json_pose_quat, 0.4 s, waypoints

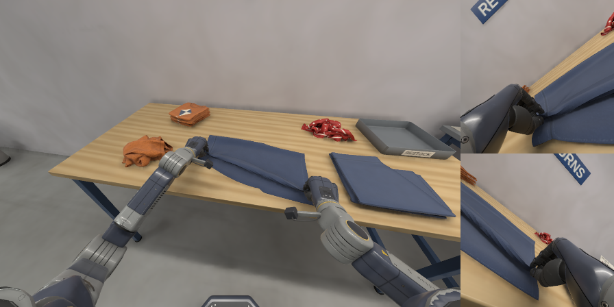R 450 -274 850, 53 -13 -84, 81 -21 55, 0, tips 16 39 124, 22 52 126, 4 51 126, -12 47 122, -27 49 110. L 666 115 850, 53 -14 -83, -81 20 -55, 0, tips 12 -37 124, 21 -52 126, 1 -52 126, -12 -47 122, -28 -49 110. Base. Head 0 40. Camera 118 -1 1303, 76 0 -65, 0 -100 0
{"right": {"position": [0.450, -0.274, 0.850], "rotation": [0.226, 0.756, 0.589, 0.176], "gripper": 0.000, "thumb": [0.016, 0.039, 0.124], "index": [0.022, 0.052, 0.126], "middle": [0.004, 0.051, 0.126], "ring": [-0.012, 0.047, 0.122], "little": [-0.027, 0.049, 0.110]}, "left": {"position": [0.666, 0.115, 0.850], "rotation": [0.176, -0.590, 0.755, -0.227], "gripper": 0.000, "thumb": [0.012, -0.037, 0.124], "index": [0.021, -0.052, 0.126], "middle": [0.001, -0.052, 0.126], "ring": [-0.012, -0.047, 0.122], "little": [-0.028, -0.049, 0.110]}, "base": [0.000, 0.000, 0.000], "head": [0.001, 0.701]}

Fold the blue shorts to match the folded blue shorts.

{"right": {"position": [0.448, -0.274, 0.849], "rotation": [0.225, 0.756, 0.589, 0.175], "thumb": [0.021, 0.080, 0.101], "index": [0.018, 0.025, 0.112], "middle": [0.005, 0.038, 0.118]}, "left": {"position": [0.665, 0.116, 0.849], "rotation": [0.175, -0.590, 0.755, -0.227], "thumb": [0.020, -0.078, 0.102], "index": [0.018, -0.026, 0.113], "middle": [0.005, -0.040, 0.119], "ring": [-0.012, -0.048, 0.122]}, "head": [0.000, 0.704]}
